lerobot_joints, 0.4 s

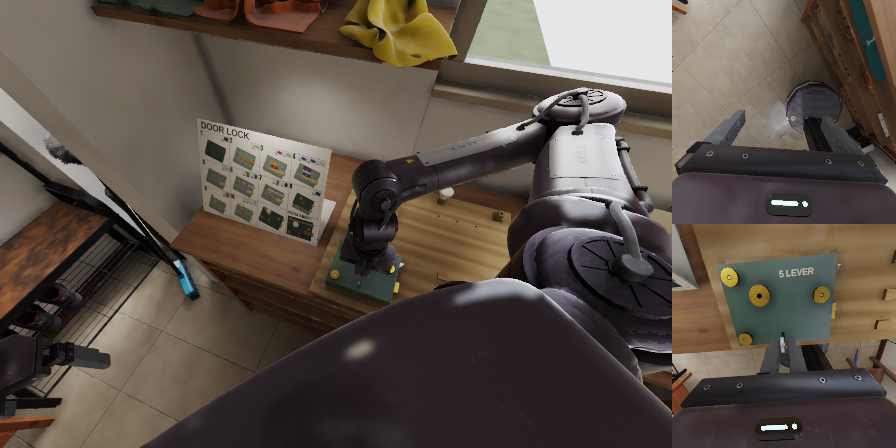R joints 83 64 -106 134 -75 -18 28, 299 -221 120, 0 0 -100, -76 -65 0, 12. L joints -10 120 10 136 -67 19 146, 333 311 264, 0 0 -100, 0 -100 0, 110. Torso joints 798. Base. Head -30 56. Camera 116 -35 697, 49 -29 -83, -50 -86 0
{"right_j1.pos": 83.2, "right_j2.pos": 64.3, "right_j3.pos": -106.5, "right_j4.pos": 134.2, "right_j5.pos": -75.4, "right_j6.pos": -17.9, "right_j7.pos": 27.7, "right_grip.pos": 11, "left_j1.pos": -10.4, "left_j2.pos": 119.9, "left_j3.pos": 10.3, "left_j4.pos": 136.4, "left_j5.pos": -66.8, "left_j6.pos": 18.7, "left_j7.pos": 145.8, "left_grip.pos": 100, "t1.pos": 797.5, "forward.pos": 0.0, "left.pos": 0.0, "turn_left.pos": 0.0, "pan.pos": -30.2, "tilt.pos": 55.5}

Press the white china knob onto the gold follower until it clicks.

{"right_j1.pos": 85.3, "right_j2.pos": 79.5, "right_j3.pos": -104.1, "right_j4.pos": 129.2, "right_j5.pos": -75.9, "right_j6.pos": -12.4, "right_j7.pos": 7.9, "right_grip.pos": 46, "left_j1.pos": -10.5, "left_j2.pos": 119.9, "left_j3.pos": 10.3, "left_j4.pos": 136.3, "left_j5.pos": -66.7, "left_j6.pos": 18.7, "left_j7.pos": 145.7, "left_grip.pos": 100, "t1.pos": 797.5, "forward.pos": 0.1, "left.pos": 0.0, "turn_left.pos": 0.0, "pan.pos": -30.1, "tilt.pos": 55.5}
